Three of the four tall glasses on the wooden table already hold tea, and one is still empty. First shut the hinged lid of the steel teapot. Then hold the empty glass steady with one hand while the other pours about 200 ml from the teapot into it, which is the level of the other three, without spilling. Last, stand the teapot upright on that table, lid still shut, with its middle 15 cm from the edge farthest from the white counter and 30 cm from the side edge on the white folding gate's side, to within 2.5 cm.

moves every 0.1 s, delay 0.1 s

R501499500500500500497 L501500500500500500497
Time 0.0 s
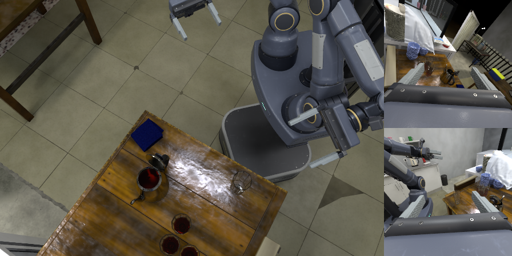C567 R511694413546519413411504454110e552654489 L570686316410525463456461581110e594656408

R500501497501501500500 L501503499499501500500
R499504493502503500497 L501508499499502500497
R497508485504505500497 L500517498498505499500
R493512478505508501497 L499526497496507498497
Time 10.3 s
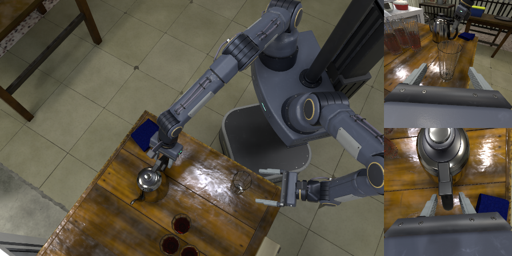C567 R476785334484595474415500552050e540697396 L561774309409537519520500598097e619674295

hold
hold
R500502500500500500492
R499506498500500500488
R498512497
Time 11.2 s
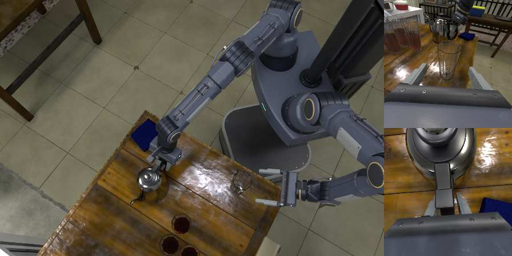C567 R474792332484595474415500552038e538705395 L561774309409537519520500598097e619674295

hold
hold
R501498501500500500462
hold
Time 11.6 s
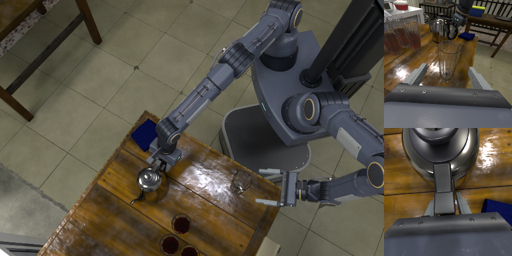C567 R474793331484595474415500552038e538706395 L561774309409537519520500598097e619674295

hold
hold
hold
hold
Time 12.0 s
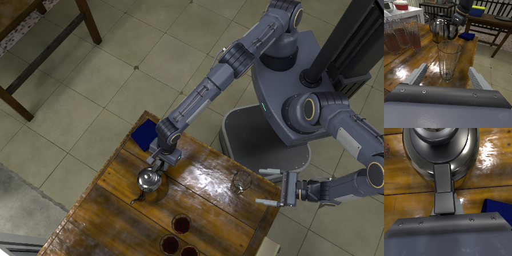C567 R474793331484595474415500552017e538706395 L561774309409537519520500598097e619674295

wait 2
R501496502501500500500
R502493504503500499500
R504487507505500497500
R505482510506500496500
R506479511506500496500
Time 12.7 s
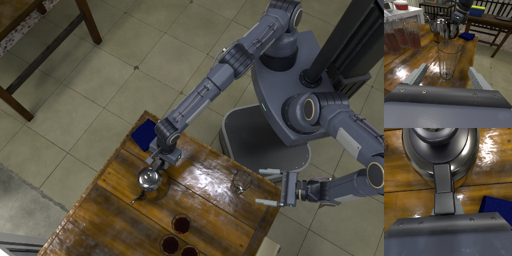C567 R475791333488597479415500552017e538706394 L561774309409537519520500598097e619674295

R507478511506500497500
R506474509504500498500
R503473505501499500500
R501476502
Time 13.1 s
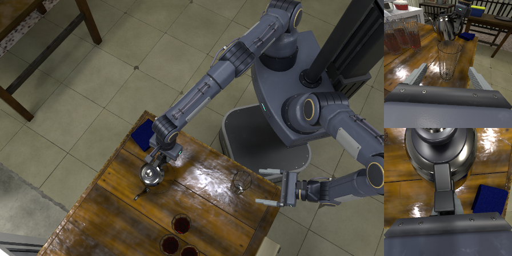C567 R478783337494599489415500552017e538704395 L561774309409537519520500598097e619674295

R501482501498500501500
R500488500
hold
hold
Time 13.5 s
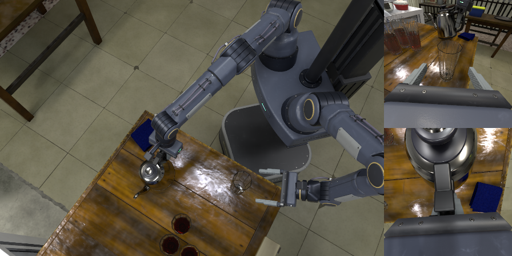C567 R478778338494599490415500552017e538701395 L561774309409537519520500598097e619674295

hold
R499495500497500502500
R500495500496500502500
R502494501496499502500 L498501502
R505493503497497502500 L494503503
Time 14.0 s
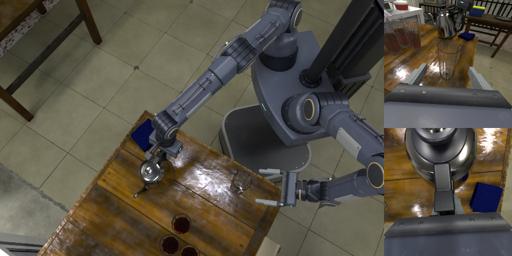C567 R478778338494599489415500552017e539700396 L561774309409537519520500598097e619674295

R508492506498494502500 L489507504
R511490509498492502500 L484510505
R515488511498490501500 L480510505
R518487514499488501500 L478509505
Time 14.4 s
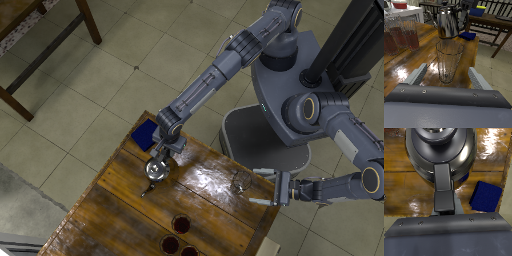C567 R482776341494599488410500543017e542694396 L555777311409537519520500598097e617677292

R522487517499485501500 L479506505
R524486519499484502500 L480503505
R526485519499483501500 L482501505
R525484519499484501500 L485500504
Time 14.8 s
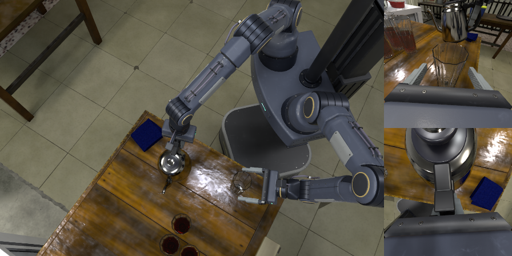C567 R492772348496599489403498522017e547681400 L546780313409537519520499598097e612682289

R525485519499484501500 L489499503
R525485519499484501500 L494499502500500500497
R526485519499483500500 L497499502500500500497
R525485519498483500500
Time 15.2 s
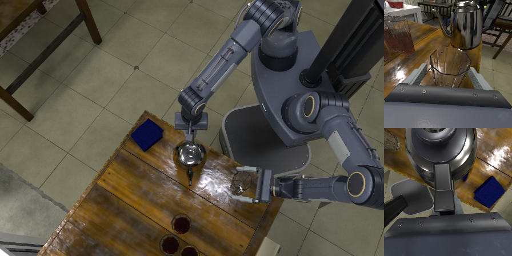C567 R502768356498600491400498497017e553670406 L541780313409537519521499598097e610683289

R525485519498484500500
R525485519499484500500 L501499501499500500497
R524486516500485500500
R523487512501487500500 L501499501500500500497
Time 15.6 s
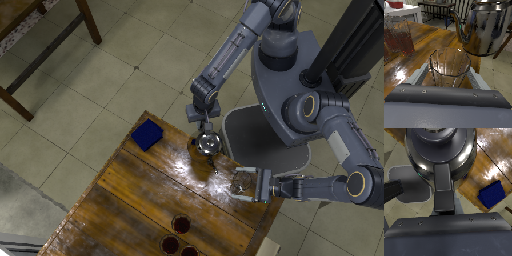C567 R513763363500600492404497473017e557661414 L541780314409537519520500598091e610683289

R520487507503490501500
R517487502504492501500 L501499501500500500497
R514488497504494502500
R511489493504497502500 L501499501500500500497
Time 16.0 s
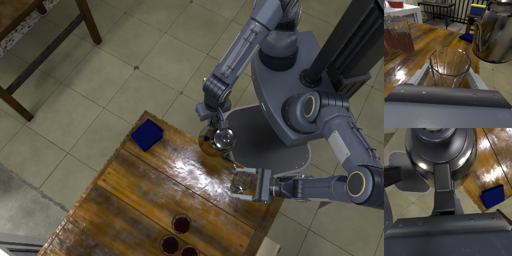C567 R520759365498600500409498459017e563657416 L541780314409538519520500598085e610682289

R509491492504499502500
R506493492503500502500 L501499501500500500497
R504494494502500501500
R503494496500500500500 L500499501500500500497
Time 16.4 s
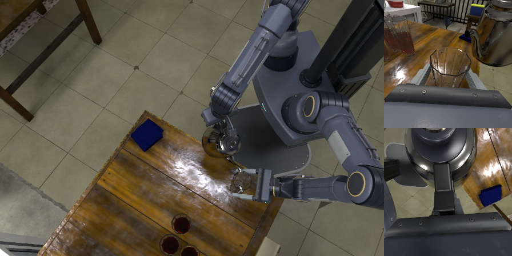C567 R523757362494599509410498457017e568659411 L542780314409538519520499598079e610682289

R502495498499500500500
R501496500498500499500 L501499501500500500497
R501496501
R501496501498500498500 L501499501499500500497
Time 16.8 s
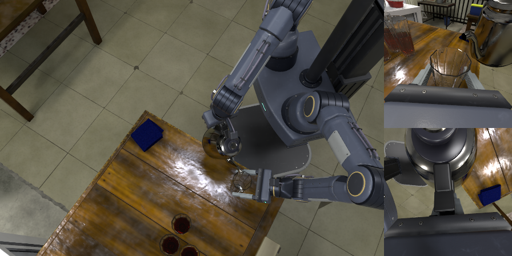C567 R524757361494599510410499457017e569660409 L541780313409538519520499598073e609682289

hold
L500499502500500500497
hold
L501499502500500501497
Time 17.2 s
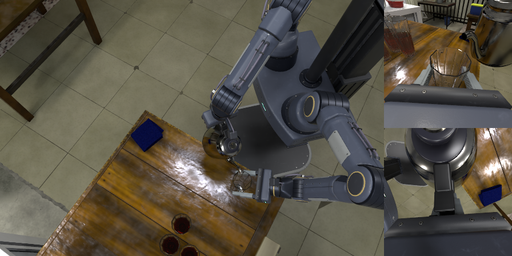C567 R524757361494599511410499457017e569660409 L541780314409538519520500598067e609682289

L501499501
R502496500 L501499501500500500497
R502496500498500498500
R501496500 L501498501500500500497
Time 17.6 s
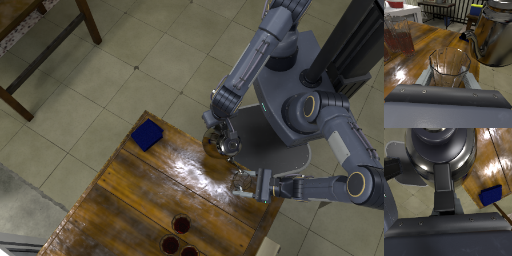C567 R524757361494599511410499457017e569660409 L541780314409538519520500598064e610683289

L501498501500500500497
R501496500 L501499501500500500497
R501495500498500500500 L500499501500500500497
R502492500500500501500 L500499501500500500497
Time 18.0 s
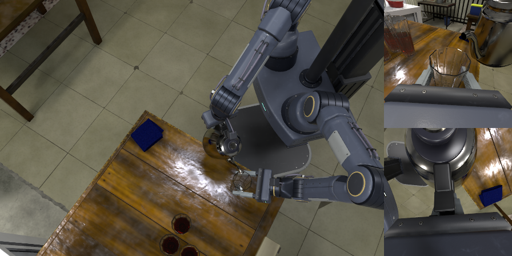C567 R524757361495599511410500457017e568660409 L542780314409538519520499598063e610682289

R502488499503500502500 L500498501499500500497
R502483498505500502500 L501498501500500501497
R502481497506500503500 L501499501500500501497
R502482497507500504500 L501499501500500500497
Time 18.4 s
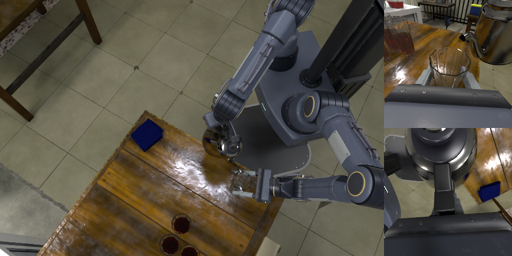C567 R524753360491598519410500457017e571661407 L541780313409537519520499598063e609682289

R503484498506500504500 L501498502500500500497
R502485499504500503500
R502486498503500502500 L501499501500500500497
R502488498503500501500 L501499501500500500497
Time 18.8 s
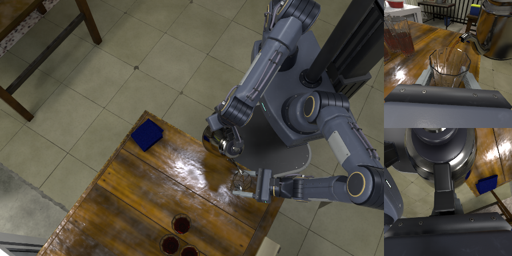C567 R525747359486595529410499457017e574663403 L541780314409537519520499598063e610682289

R503489498503500501500 L500499501499500500497
R502488499503500502500
R502488499503500502500
R502488498503500502500
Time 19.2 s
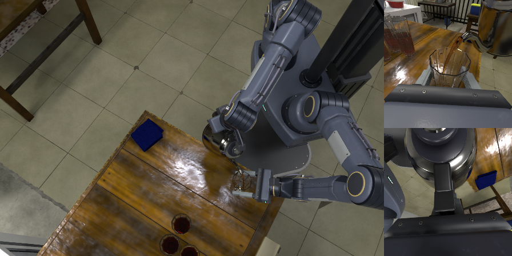C567 R525744358483592536410500457017e576666401 L541780314409538519520500598063e609682289

R503488498503500502500
R503489498503500502500
R502491499502500501500
R501492499501500501500
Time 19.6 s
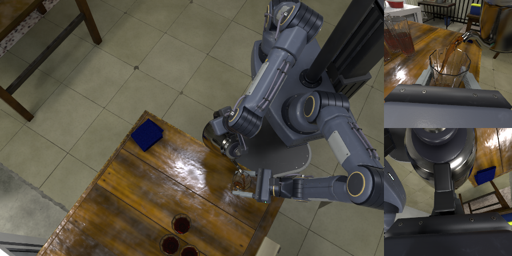C567 R526741357480589542410500457017e577668398 L541780314409538519520500598063e609682289

R501493500
hold
hold
hold
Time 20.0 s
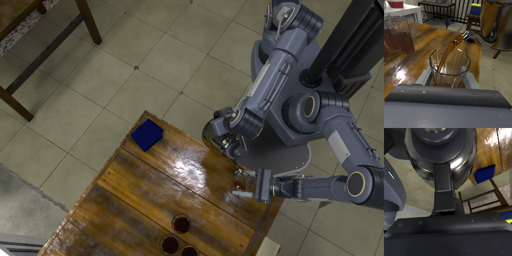C567 R526739357479588543410500457017e577669397 L541780314409538519520500598063e609682289

hold
hold
hold
hold
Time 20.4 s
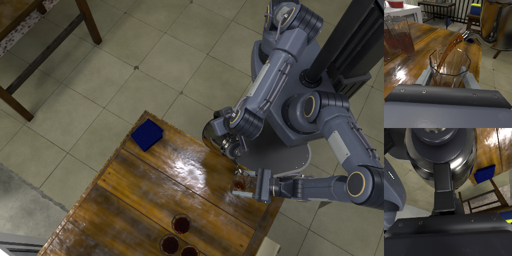C567 R526739357479588543410500457017e577669397 L541780314409538519520500598063e609682289

hold
hold
hold
hold
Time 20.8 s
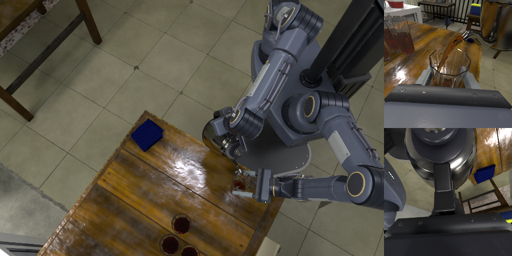C567 R526739357479588543410500457017e577669397 L541780314409538519520500598063e609682289

hold
hold
hold
hold
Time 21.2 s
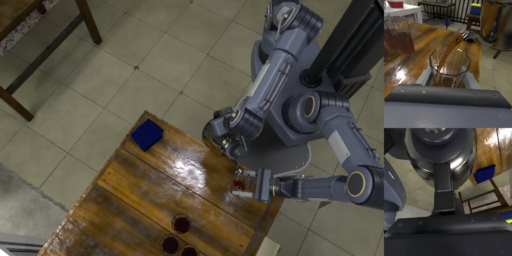C567 R526739357479588543410500457017e577669397 L541780314409538519520500598063e609682289

hold
hold
hold
hold
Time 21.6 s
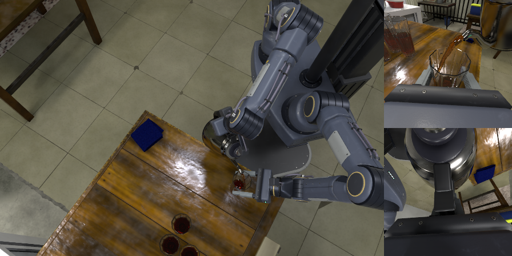C567 R526739357479588543410500457017e577669397 L541780314409538519520500598063e609682289

hold
hold
hold
hold
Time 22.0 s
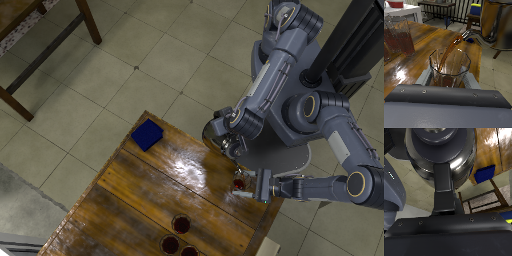C567 R526739357479588543410500457017e577669397 L541780314409538519520500598063e609682289

hold
hold
hold
hold
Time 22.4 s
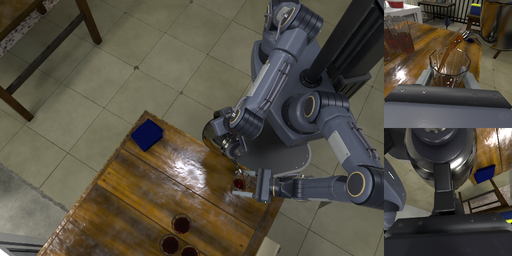C567 R526739357479588543410500457017e577669397 L541780314409538519520500598064e609682289

hold
hold
hold
hold
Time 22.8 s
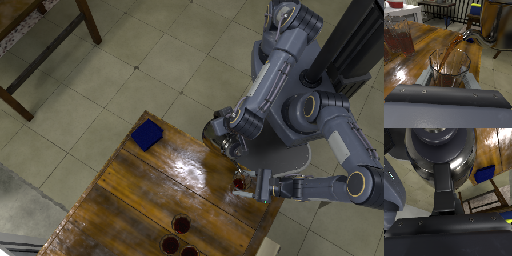C567 R526739357479588543410500457017e577669397 L541780314409538519520500598064e609682289

hold
hold
hold
hold
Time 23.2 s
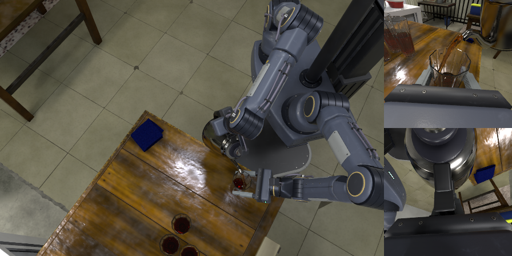C567 R526739357479588543410500457017e577669397 L541780314409538519520500598064e609682289

hold
hold
hold
hold
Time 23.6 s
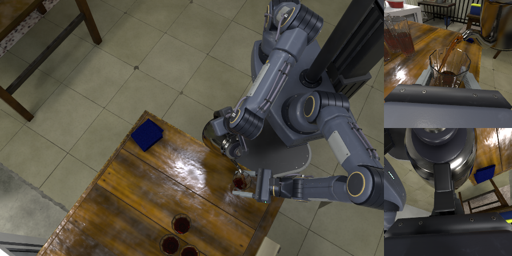C567 R526739357479588543410500457017e577669397 L541780314409538519520500598064e609682289

hold
hold
hold
hold
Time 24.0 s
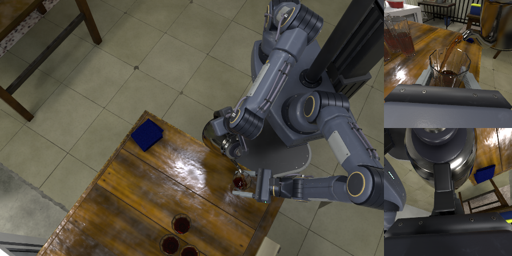C567 R526739357479588543410500457017e577669397 L541780314409538519520500598064e609682289

hold
hold
hold
hold
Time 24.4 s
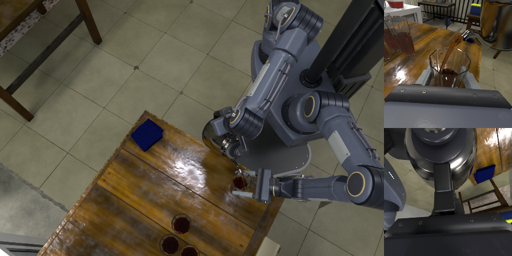C567 R526739357479588543410500457017e577669397 L541780314409538519520500598064e609682289

hold
hold
hold
hold
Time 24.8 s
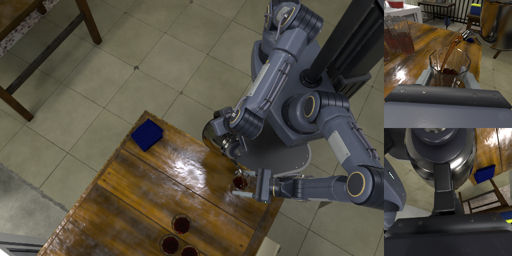C567 R526739357479588543410500457017e577669397 L541780314409538519520500598064e609682289

R501500501498500499500
R500503502496500498500
R500507504493500497500
R499510505491500495500
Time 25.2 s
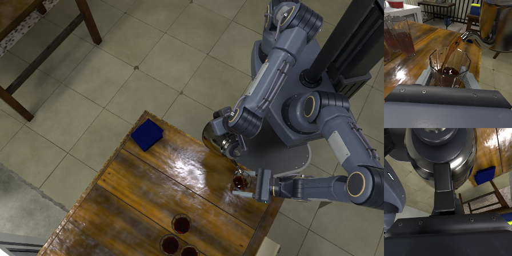C567 R525741357480589541410500457017e577668398 L541780314409538519520500598064e609682289

R499515506489500494500
R498518506487500493500
R498519508485500493500
R497516510484500492500 L501498501500500500527
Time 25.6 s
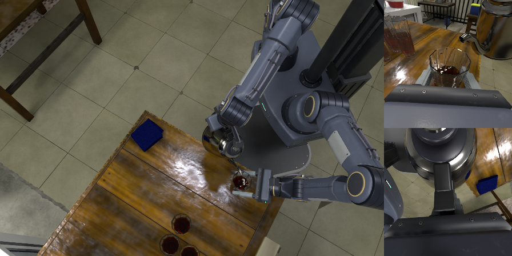C567 R524749359488596526410500457017e574664403 L541780314409538519520500598064e609682289

R496514511484501492500
R493513511485502493500
R491512508486504495500
R489512504487507495500
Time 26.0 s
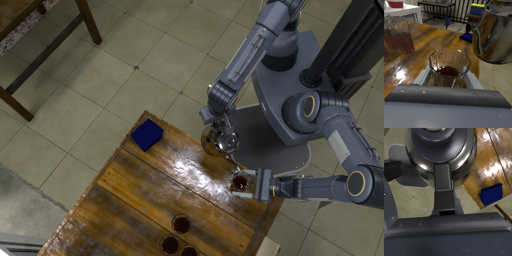C567 R522757364497600505409499459017e567658412 L541780314409538519520500598077e609682289

R488513496488510496500 L501500501
R486515490489512497500
R486517486489515498500
R485518483489516498500 L501499501
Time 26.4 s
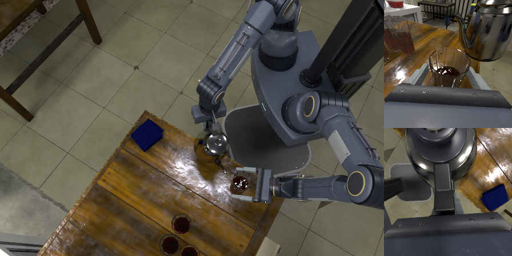C567 R516765361500600490403498474017e559659414 L541780314409538519520500598091e609682289

R486518482490516499500 L504498501
R485518482490516499500 L507498500
R485517482490516499500 L512497499
R485517482489516499500 L517497498
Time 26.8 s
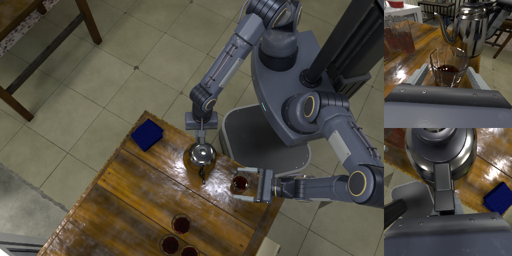C567 R509774354498598479400497498017e554666410 L543780313409538519520500598091e610682289

R486518483490515499500 L524495497
R487519485491513499500 L529492496
R490518488492510499500 L530486496
R493517491493508500500 L528481496
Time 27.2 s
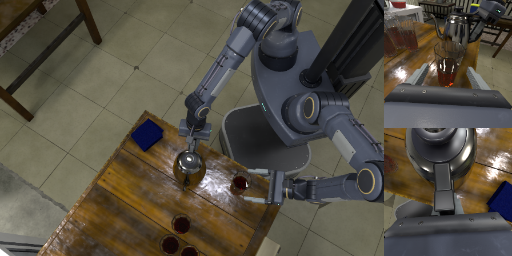C567 R503783347494595469402500519017e548673406 L553777311409538519520500598091e615679291

R496514495 L523480498
R499513498496502501500 L518481498
R500510500 L513484499
R500505500 L508488500
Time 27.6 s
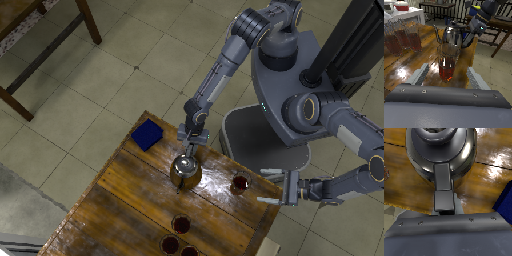C567 R501791345492594466403501525017e545679403 L562770309409538519520500598091e618670298

R500501500 L504494501
R501499500
hold
hold
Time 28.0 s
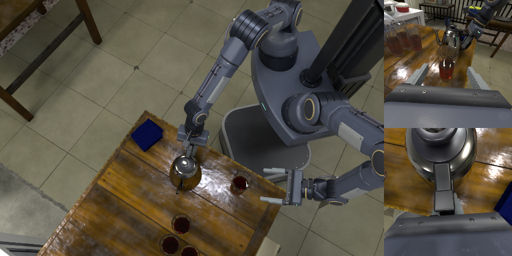C567 R501793345491594466403500525017e544680403 L564768309409538519520500598091e619667300

R501497501
R501497501498500499500
L501498501
R500497501498500500500
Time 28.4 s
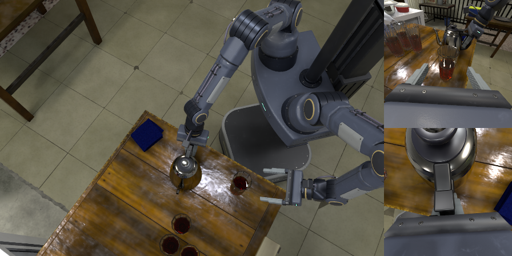C567 R501792345492594466403501525017e544680403 L563768309409538519520500598091e619667300

R501497502
hold
R501497501498500499500
hold
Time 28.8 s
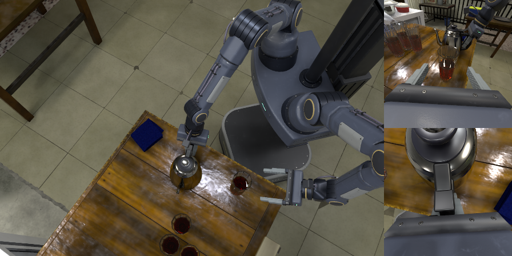C567 R501792345492594466403501525017e544680404 L564768309409538519520500598091e619667300

hold
R501497500
R500499500500500501533
hold
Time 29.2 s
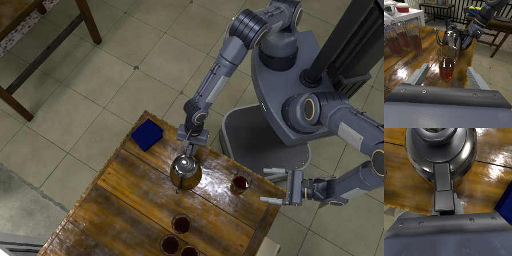C567 R501792345492594466403501525017e543680404 L563768309409538519520500598091e619667300

hold
hold
hold
R501500501
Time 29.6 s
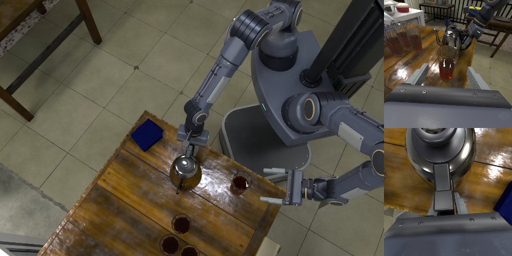C567 R501792345491594466403500525035e544680403 L564768309409538519520500598091e619667300

hold
hold
R501498502
R502496502
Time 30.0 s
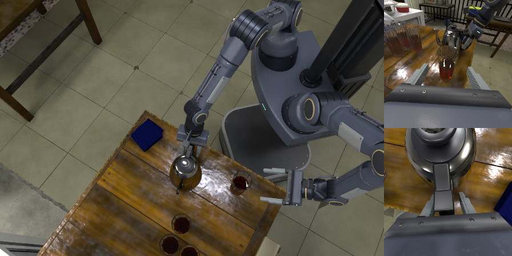C567 R501792345492594466403500525050e544680403 L564768309409538519520500598091e619667300

R502492503500500501500
R502485506
R503478509
R503473511
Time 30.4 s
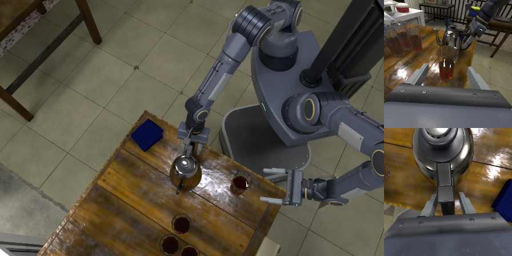C567 R502788346491594466403500525050e545677404 L564768309409538519520500598091e619667300

R503470512
R503468512
R503468512
R503470512
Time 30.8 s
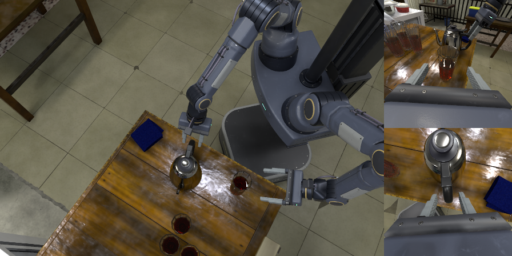C567 R503776351491594466403500525050e549669410 L564768309409538519520500598091e619667300

R503476510
R503483507
R501490504
R501495502
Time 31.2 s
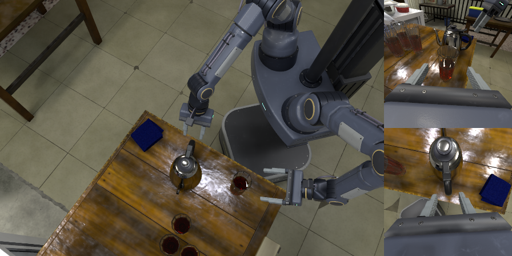C567 R504767354491594466403500525050e554662415 L564768309409538519520500598091e619667300

hold
R501499501
hold
hold
